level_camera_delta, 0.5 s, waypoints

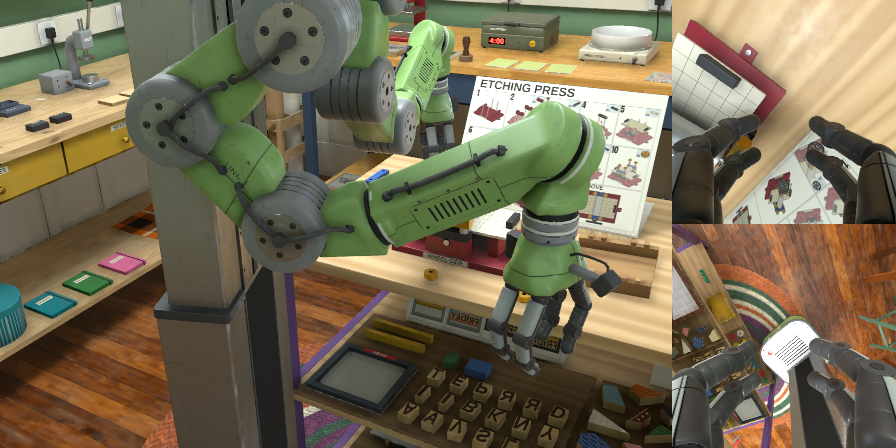R 218 519 723, 0 100 0, -79 0 -61, 48, tips 18 -32 146, 18 32 147, -18 32 146, -18 -32 147. L 199 575 1504, 7 100 -1, -8 1 100, 46, tips 18 31 147, 18 -31 147, -18 -31 147, -18 31 147. Base. Camera 715, -2 43 90, 100 4 0

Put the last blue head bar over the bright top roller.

R500500500500500500501t500499500i500500500m500500500r500500500 L507510541501483501501t500500500i500500500m500500500r500500500 B500500500
